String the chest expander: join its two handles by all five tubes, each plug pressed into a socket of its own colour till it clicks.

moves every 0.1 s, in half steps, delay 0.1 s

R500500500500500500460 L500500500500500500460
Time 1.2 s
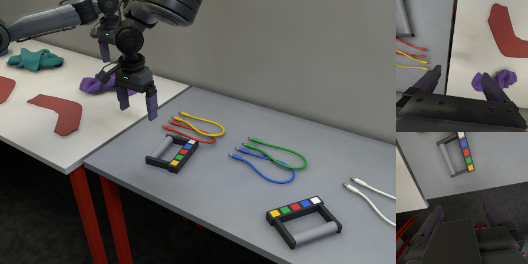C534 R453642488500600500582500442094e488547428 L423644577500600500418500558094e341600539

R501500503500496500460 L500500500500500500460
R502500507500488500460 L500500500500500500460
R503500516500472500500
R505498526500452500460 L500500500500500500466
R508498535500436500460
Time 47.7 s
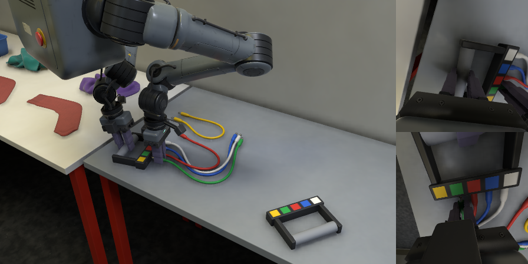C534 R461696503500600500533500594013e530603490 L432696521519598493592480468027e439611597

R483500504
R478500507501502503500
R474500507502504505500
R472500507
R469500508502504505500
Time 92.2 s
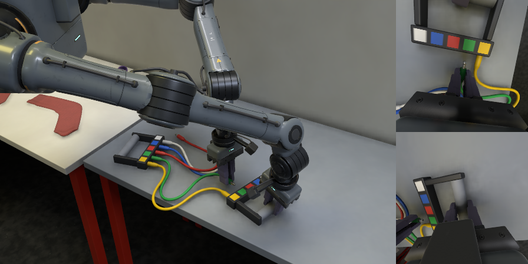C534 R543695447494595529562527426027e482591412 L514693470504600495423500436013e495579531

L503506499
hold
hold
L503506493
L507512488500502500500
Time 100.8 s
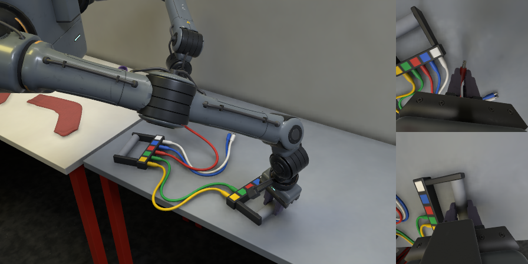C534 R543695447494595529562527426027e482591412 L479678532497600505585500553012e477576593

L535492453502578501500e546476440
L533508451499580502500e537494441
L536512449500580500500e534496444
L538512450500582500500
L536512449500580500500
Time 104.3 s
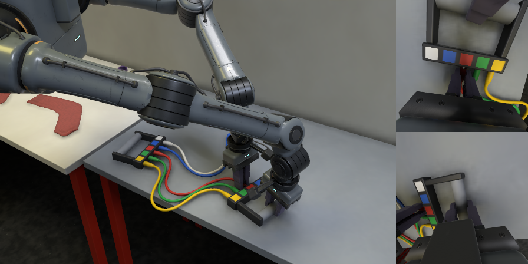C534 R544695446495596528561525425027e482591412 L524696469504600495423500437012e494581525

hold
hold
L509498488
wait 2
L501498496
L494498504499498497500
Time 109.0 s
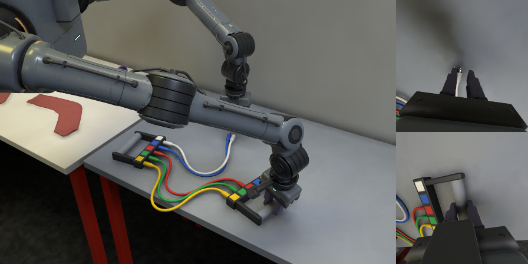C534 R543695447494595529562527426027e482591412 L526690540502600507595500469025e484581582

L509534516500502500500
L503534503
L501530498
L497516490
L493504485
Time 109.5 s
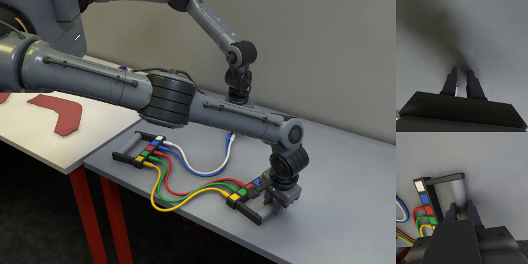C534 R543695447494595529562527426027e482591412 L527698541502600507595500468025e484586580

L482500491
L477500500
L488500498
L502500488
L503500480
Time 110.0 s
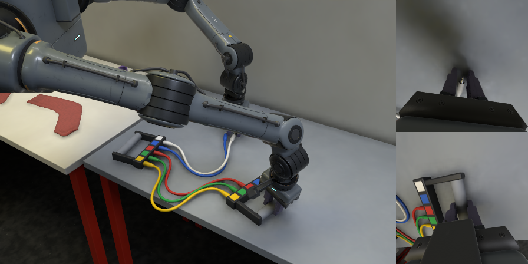C534 R543695447494595529562527426027e482591412 L524698539502600507595500468025e484586580

L497500480
L494500476
L493500474
L492500476
L493500480
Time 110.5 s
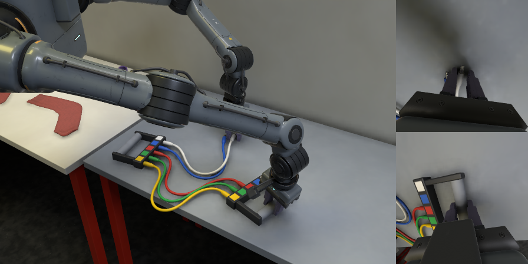C534 R543695447494595529562527426027e482591412 L523698533502600507595500468025e485587577

hold
L499500497
L500500500500500500475
hold
hold
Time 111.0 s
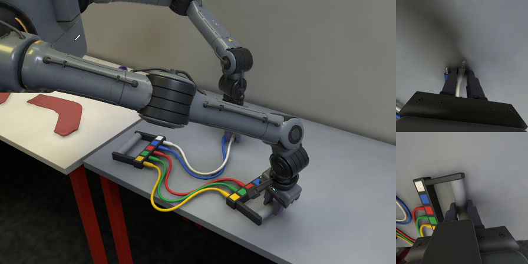C534 R543695447494595529562527426027e482591412 L522698531502600507595500468022e485587576

hold
hold
hold
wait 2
L500480500
L500458500500502500500
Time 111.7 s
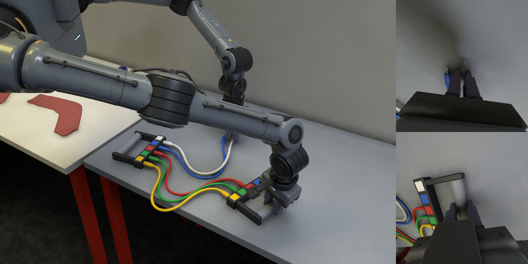C534 R543695447494595529562527426027e482591412 L522696531502600507595500468013e485587577

L504434495500510500500e504460512
L504424482499524502500e505452508
L507444464499548502500e513464488
L508478450500572500500e521476467
L509500441500582500500e522486457
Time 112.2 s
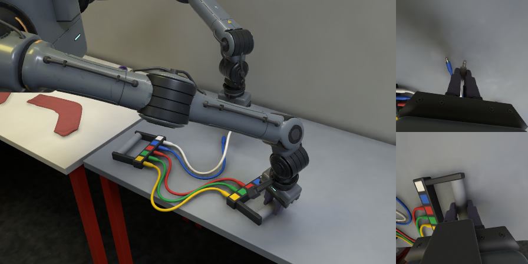C534 R543695447494595529562527426027e482591412 L524682524504600505577500436013e488577575

L509506441500582500500e518496458
L509508441500582500500e516498457
L509510441500582500500e518494453
L511510442501582498500e515492454
L509508441498582499500e516490451
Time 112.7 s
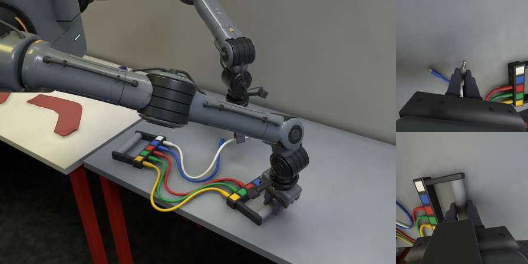C534 R543695447494595529562527426027e482591413 L526684507507600501508500400013e493575562

L507508441500584500500
L508508443500582500500
L508508443500580500500
L510512446500576500500
L511520453498558499500
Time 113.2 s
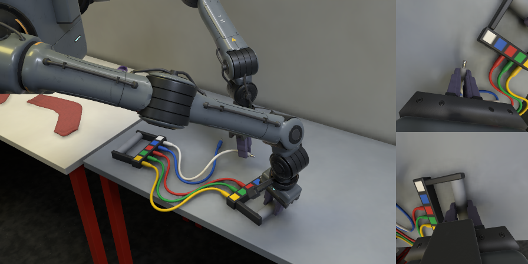C534 R543695447494595529562527426027e482591412 L529687491505600496436500424013e496573547

L512528462498536499500
L512532474500518500500
L513528482
L507518492
hold
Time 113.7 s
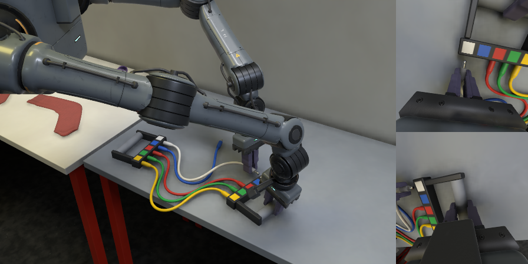C534 R543695447494595529562527426027e482591412 L532694484504600494423500436013e496579537

hold
hold
L504506495
L509512488
L509510486500502500500
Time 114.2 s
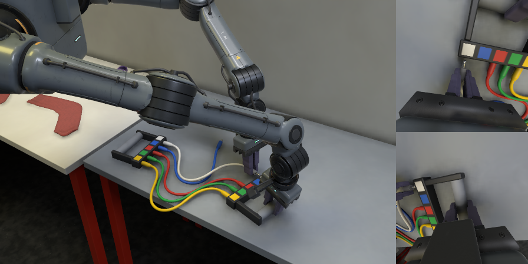C534 R543695447494595529562527426027e482591412 L533696484504600494423500436013e496580535

L511502489
L510500491
L511500489
L515500484499502497500
L519500484497504497500
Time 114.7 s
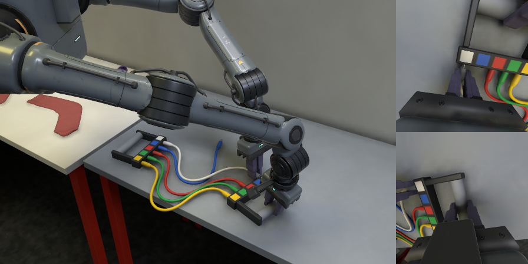C534 R543695447494596529561526425027e482591412 L535696481504600495422500437013e495581531

L521500484497506497500
L522500481497506497500
L524500477497506497500
L522500476
L515500482497502497500
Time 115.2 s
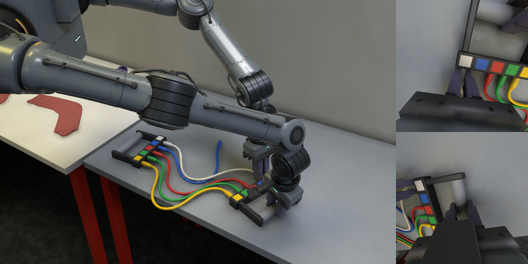C534 R545695445496596528558525423027e482591411 L540696478504600494419500441013e494583526

hold
hold
L500498494497498497500
L494498498498494499500
L489498502498492499500
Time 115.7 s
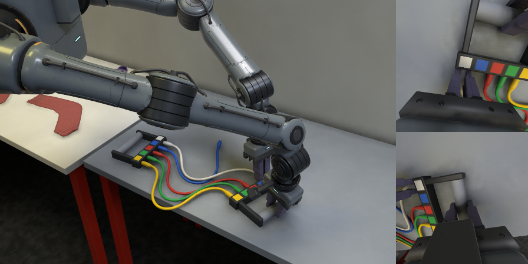C534 R544695445495596528559525424027e482591411 L539696479504600494420500440013e494582527

L485498505498492499500
L485498507500494500500
L486498508502494501500
L490498505
hold
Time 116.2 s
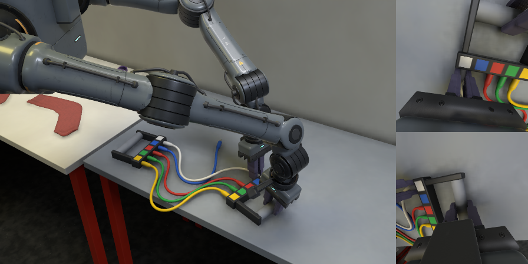C534 R543695447493595529562527427027e482591412 L535696480505600495424501435013e495582531

hold
hold
L499500502499500502512
hold
hold
hold
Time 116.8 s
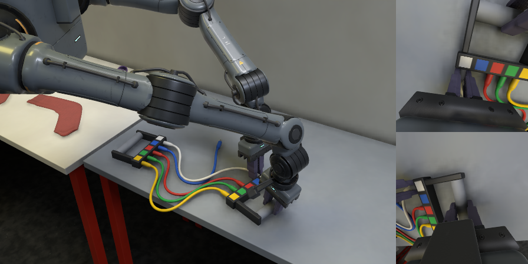C534 R543695447493595529562527426027e482591412 L535696480504600495424500435015e495582531

hold
hold
L497492501
L497474503
L496458511500490500500
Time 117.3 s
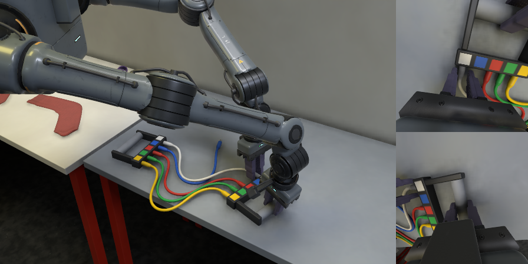C534 R543695447494596529562526426027e482591412 L534693481504600495424500435025e496580533

L488448526500470500500
L478456537500448500500
L472480547500432500500
L468498552500424500500
L469502555500420500500
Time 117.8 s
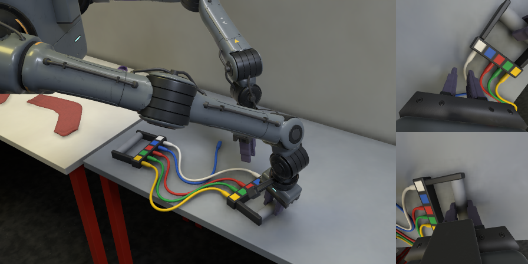C534 R543695447494596529562526426027e482591412 L528685491507600498466500406025e496576549

L471502553500420500500
L470502553499420502500
L468502552499420502500
L469502555500420500500
L470500553500420500500e483510545
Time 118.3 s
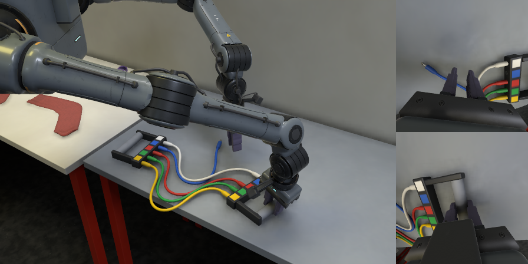C534 R543695447494596529562526426027e482591412 L520685506507600502542499409025e492581565

L468502552500420500500e482508542
L470502551500422500500
L470502553501424503500
L475500544502436501500
L480500531500454500500
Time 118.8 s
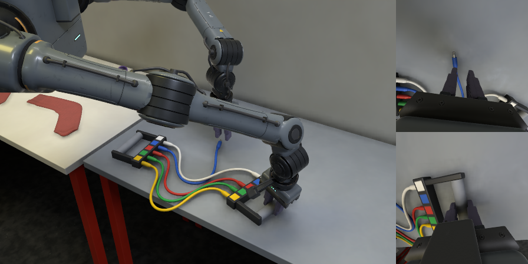C534 R543695447494596529562526426027e482591413 L512685520503600507591500459025e486584577

L487500518500470500500
L494500511500482500500
L498500506500490500500
hold
hold
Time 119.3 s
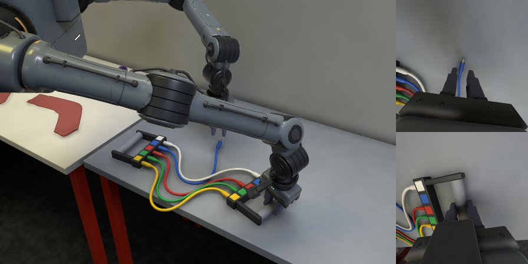C534 R543695447494596529562526426027e482591413 L510685523502600507597500475025e484585580

hold
L499520497500502500500
L500538496500504500500
L499542497500504500500
L498538499
L500536500500502500500
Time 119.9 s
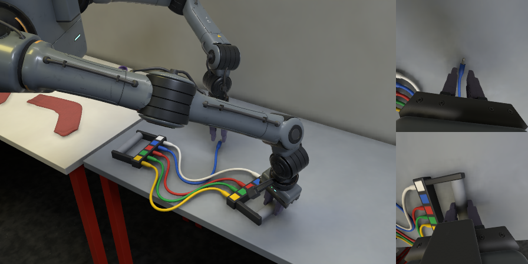C534 R543695447494596529562526426027e482591413 L510693523502600507596500473025e484589577

L500530500e502510490
L500516500
L502504501
hold
L500500500500500500475
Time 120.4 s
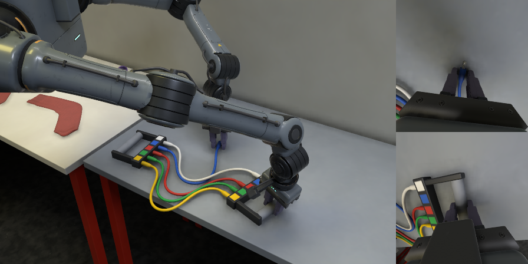C534 R543695447494595529562526426027e482591413 L510698522502600507596500472025e484591576

hold
hold
hold
hold
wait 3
L500480500
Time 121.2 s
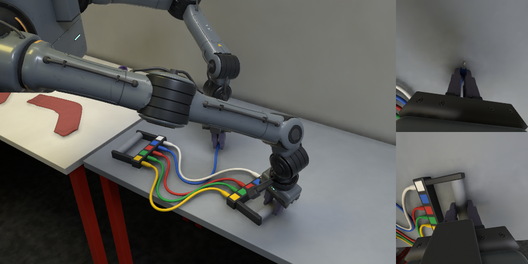C534 R543695447494595529562526426027e482591413 L510698522502600507596500472012e484591576

L500456500
L504430495500506500500
L504418489500520500500
L511436472500546500500
L515470454501572503500e523472466
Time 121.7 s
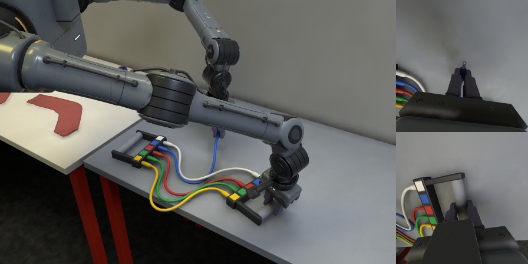C534 R543695447494595529562526426027e482591413 L510682521504600506592499461012e486582578

L518494445501584503500e526482454
L520506446500586500500e521492455
L518514447498586499500e518492458
L518514445498584499500e517494455
L520512446501584498500
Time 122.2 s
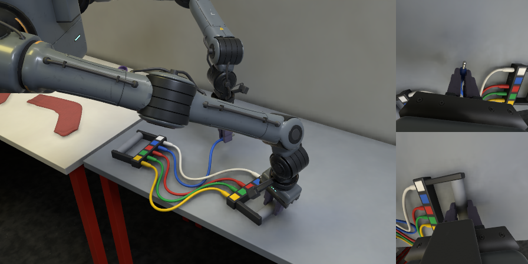C534 R543695447494595529562526426027e482591412 L515682506506600502536500407012e492579565

L520512448500586500500
L518512447500586500500
L518512447500586500500
L518512447498584499500
L517514449498578499500
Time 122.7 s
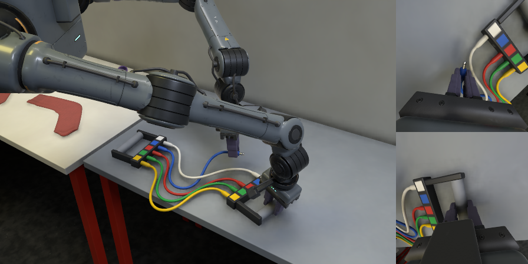C534 R543695447494595529562526426027e482591412 L521686491506600497456500410012e495578551

L518520458500562500500e506496445
L518528464500540500500
L517532472500520500500
L513532483
L507518492
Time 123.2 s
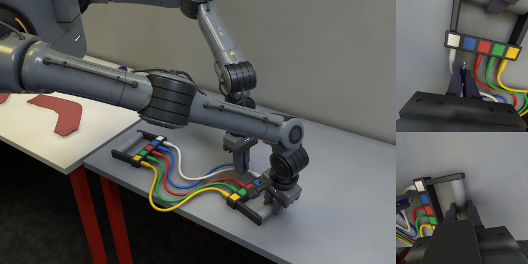C534 R543695447494595529562526426027e482591412 L525693481504600495423500436012e496581537

hold
L502500501
hold
hold
L502506494
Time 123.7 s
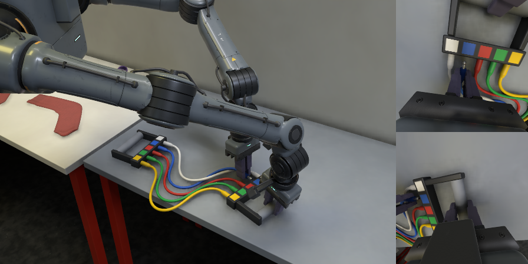C534 R543695447494595529562526426027e482591412 L526694480504600495423500436012e496581537

L506510489
L507508488
L509504488
L508502490499502497500
L508500490
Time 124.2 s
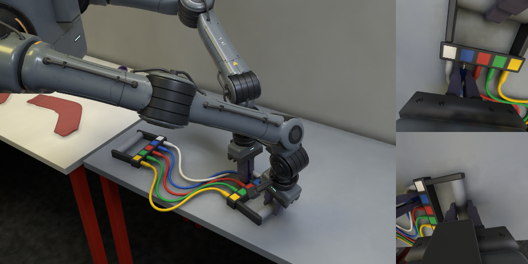C534 R543695447494595529562526426027e482591412 L528696477505600495423500436012e495583533

L511498487
L515498484498502499500
L518498481496504499500
L520500482
L520500480497504497500
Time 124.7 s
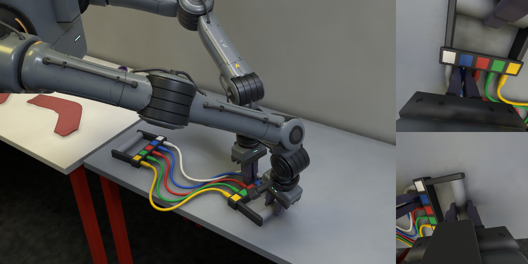C534 R544695446495596529560525424027e482591412 L531696474504600494422500438012e494584529

L519500477
L515500482
hold
hold
L499498497497498497500
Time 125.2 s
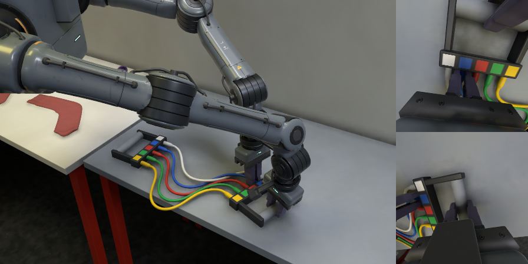C534 R545695445496596528560525424027e482591411 L533696473504600494421500439012e494584527

L490498505498496499500
L485498511500494500500
L485498511500494500500
L488498508
hold
